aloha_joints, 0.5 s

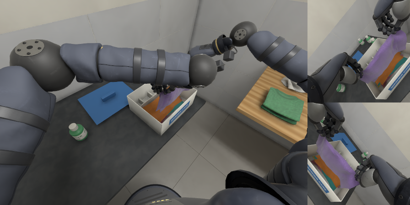R joints 76 72 -66 101 103 -58 -28, 550 -310 255, 15 7 -99, 63 77 15, 0, tips 16 42 122, 21 56 124, 4 56 125, -13 53 122, -27 55 109. L joints 102 -14 -93 90 62 -106 111, 454 -154 255, 13 10 -99, -97 -21 -15, 0, tips 16 -41 123, 21 -55 125, 4 -55 124, -12 -51 122, -27 -53 109. Torso joints 698. Base. Head -15 50. Camera 124 -20 605, 62 -17 -77, -26 -97 0
[1.786, -0.250, -1.632, 1.577, 1.079, -1.853, 1.938, 0.00, 0.016, -0.041, 0.123, 0.021, -0.055, 0.125, 0.004, -0.055, 0.124, -0.012, -0.051, 0.122, -0.027, -0.053, 0.109, 1.320, 1.261, -1.153, 1.755, 1.803, -1.010, -0.486, 0.00, 0.016, 0.042, 0.122, 0.021, 0.056, 0.124, 0.004, 0.056, 0.125, -0.013, 0.053, 0.122, -0.027, 0.055, 0.109, 0.698, 0.000, 0.000, 0.000, -0.264, 0.873]

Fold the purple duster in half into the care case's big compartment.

[1.717, -0.248, -1.682, 1.593, 1.044, -1.816, 1.955, 0.00, 0.017, -0.049, 0.120, 0.020, -0.048, 0.123, 0.004, -0.055, 0.124, -0.012, -0.051, 0.122, -0.027, -0.053, 0.109, 1.255, 1.252, -1.180, 1.766, 1.756, -0.955, -0.513, 0.00, 0.016, 0.047, 0.120, 0.021, 0.053, 0.123, 0.004, 0.054, 0.124, -0.013, 0.053, 0.122, -0.028, 0.055, 0.109, 0.698, 0.000, 0.000, 0.000, -0.264, 0.873]
